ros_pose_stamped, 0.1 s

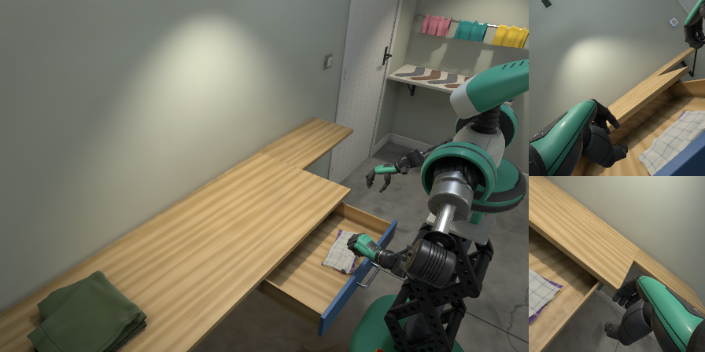R 348 -157 922, 12 12 -98, 98 12 14, 37, tips 15 21 124, 21 73 126, 4 73 125, -12 73 122, -27 75 109. L 267 229 896, 61 -19 -77, -75 17 -63, 17, tips 15 -25 124, 15 -69 125, 6 -43 74, -10 -40 66, -22 -39 59. Base. Camera -80 1282 1924, 49 -67 -56, -80 -60 1
right_pose: {position: {x: 0.3475, y: -0.1571, z: 0.9219}, orientation: {x: 0.658, y: 0.748, z: 0.088, w: 0.006}}
right_gripper: {position: 0.0374}
right_thumb: {thumb_x: 0.0151, thumb_y: 0.0205, thumb_z: 0.1243}
right_index: {index_x: 0.0209, index_y: 0.0730, index_z: 0.1257}
right_middle: {middle_x: 0.0039, middle_y: 0.0729, middle_z: 0.1249}
right_ring: {ring_x: -0.0122, ring_y: 0.0730, ring_z: 0.1221}
right_little: {little_x: -0.0274, little_y: 0.0753, little_z: 0.1095}
left_pose: {position: {x: 0.2670, y: 0.2295, z: 0.8962}, orientation: {x: -0.581, y: 0.740, z: -0.277, w: 0.193}}
left_gripper: {position: 0.0169}
left_thumb: {thumb_x: 0.0146, thumb_y: -0.0245, thumb_z: 0.1241}
left_index: {index_x: 0.0151, index_y: -0.0694, index_z: 0.1252}
left_middle: {middle_x: 0.0065, middle_y: -0.0434, middle_z: 0.0742}
left_ring: {ring_x: -0.0100, ring_y: -0.0405, ring_z: 0.0658}
left_little: {little_x: -0.0218, little_y: -0.0392, little_z: 0.0592}
base: {forward: 0.0000, left: 0.0000, turn_left: 0.000}

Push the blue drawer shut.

right_pose: {position: {x: 0.3475, y: -0.1570, z: 0.9220}, orientation: {x: 0.658, y: 0.748, z: 0.088, w: 0.006}}
right_gripper: {position: 0.0373}
right_thumb: {thumb_x: 0.0150, thumb_y: 0.0206, thumb_z: 0.1243}
right_index: {index_x: 0.0209, index_y: 0.0736, index_z: 0.1254}
right_middle: {middle_x: 0.0039, middle_y: 0.0732, middle_z: 0.1257}
right_ring: {ring_x: -0.0130, ring_y: 0.0729, ring_z: 0.1219}
right_little: {little_x: -0.0281, little_y: 0.0757, little_z: 0.1093}
left_pose: {position: {x: 0.2364, y: 0.2281, z: 0.8962}, orientation: {x: -0.567, y: 0.724, z: -0.313, w: 0.237}}
left_gripper: {position: 0.0171}
left_thumb: {thumb_x: 0.0145, thumb_y: -0.0246, thumb_z: 0.1241}
left_index: {index_x: 0.0149, index_y: -0.0693, index_z: 0.1252}
left_middle: {middle_x: 0.0057, middle_y: -0.0439, middle_z: 0.0742}
left_ring: {ring_x: -0.0100, ring_y: -0.0404, ring_z: 0.0655}
left_little: {little_x: -0.0214, little_y: -0.0392, little_z: 0.0585}
base: {forward: 0.0000, left: 0.0001, turn_left: 0.000}
